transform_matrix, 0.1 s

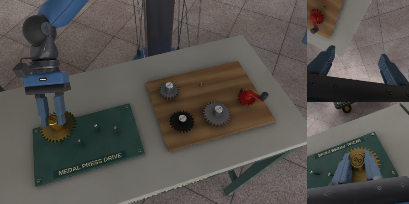R 560 -540 106, 74 -18 -65, -24 -97 -1, 29. L 606 179 216, 14 -1 -99, -25 97 -5, 94. Camera 908 -384 637, -50 17 -85, 33 94 -1
right matrix: 0.629 -0.237 0.740 0.560 -0.158 -0.972 -0.177 -0.540 0.761 -0.006 -0.649 0.106; gripper: 0.029
left matrix: -0.957 -0.255 0.142 0.606 -0.259 0.966 -0.010 0.179 -0.134 -0.046 -0.990 0.216; gripper: 0.094

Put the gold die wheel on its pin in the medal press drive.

right matrix: 0.625 -0.242 0.742 0.572 -0.160 -0.970 -0.182 -0.554 0.764 -0.005 -0.645 0.099; gripper: 0.000
left matrix: -0.957 -0.255 0.142 0.606 -0.259 0.966 -0.011 0.179 -0.134 -0.047 -0.990 0.216
